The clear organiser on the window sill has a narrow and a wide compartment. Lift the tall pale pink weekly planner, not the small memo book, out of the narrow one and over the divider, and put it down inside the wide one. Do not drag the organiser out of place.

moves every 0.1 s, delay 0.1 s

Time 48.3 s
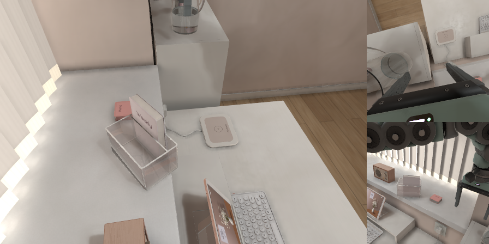C545 R500588479500600500515500401110e540511442

hold
B500505502
B500518506
B500533512
B500545516
B501549517
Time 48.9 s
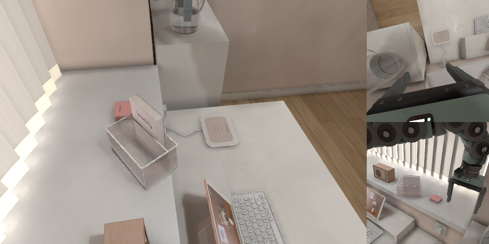C545 R500588465500600500518500402110e541510432

B501545516
B501535512
B501519507
hold
hold
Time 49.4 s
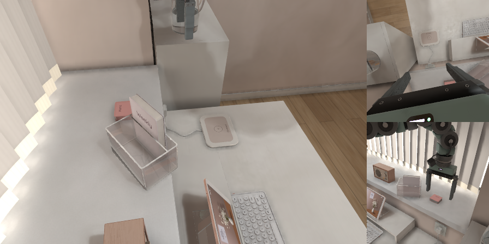C545 R500588438500600500522500402110e543511404

hold
hold
hold
hold
R496500488500506501460
R490500474501512503460
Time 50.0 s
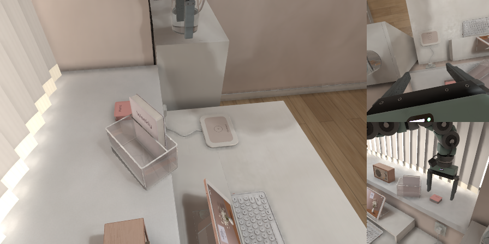C545 R500588439500600500521500402110e543511404

R484500461502515504460
R481499455502516504500
R480499451501517504460
R481499451501517504460
R483498451501517504464
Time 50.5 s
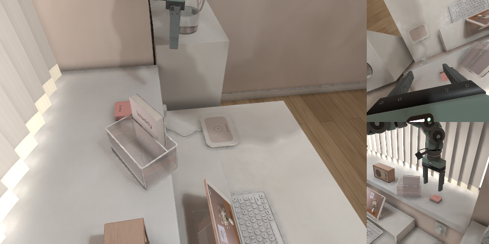C545 R492588419494600503495503400086e543511388

R484498449502517504500
R485499449502517505500
R486499450501517505500
R488499451501517504500
R489500450501517504500
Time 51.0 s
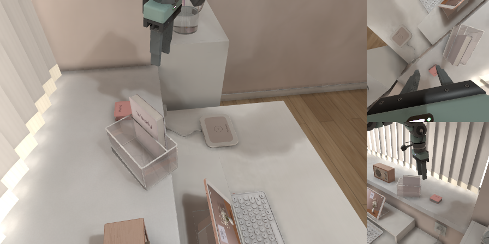C545 R483587389487599509460503408050e545513362

R491502448502517504500
R493503449502517505500
R495505456501517505500
R496506464501517504500
R496504475501513503500
